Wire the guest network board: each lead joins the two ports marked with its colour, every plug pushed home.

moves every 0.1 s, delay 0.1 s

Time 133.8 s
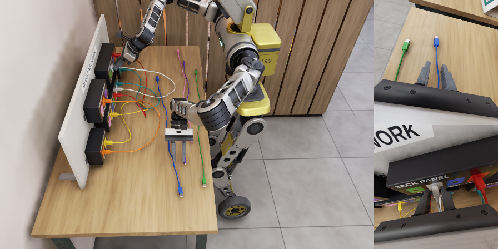C546 R414714553430571497495500600026e472655622 L491746438501571430400500498026e521668424

R521484504500503500500 L501500493500498500500e508505495
R522487509500508500500 L501500493500498500500e508505495
R523492515500512500500 L500499492500498500500e508505496
R523496519500516500500 L500500491499498500500
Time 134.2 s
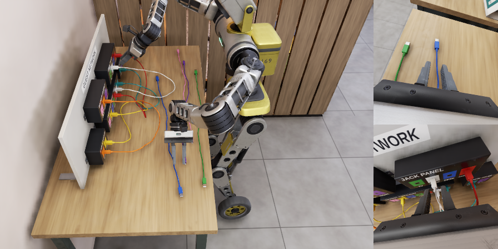C546 R423708556430571502503500600026e474650624 L491746435504571430400500495026e524670422

R522500523500518500500e503492499 L500500491499498500500
R522503524500519500500e501495497 L501500492500498500500
R522507525500519500500e500500499 L501500492500498500500
R522510526501519500500 L500500491500498500500
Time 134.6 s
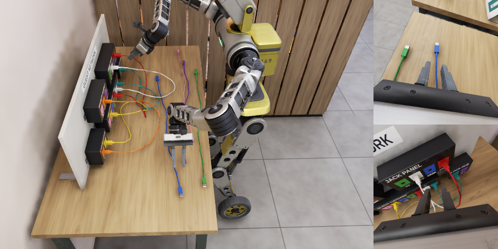C546 R434708567433571523533501595026e475649624 L492746431506571429400500491026e527670421

R521513525501520500500 L500500491500498500500
R521516522500520500500 L501500491500498500500
R520519520500519499500 L501500491500498500500e509505496
R519521517500519499500e495504490 L500500492500498500500e509506496
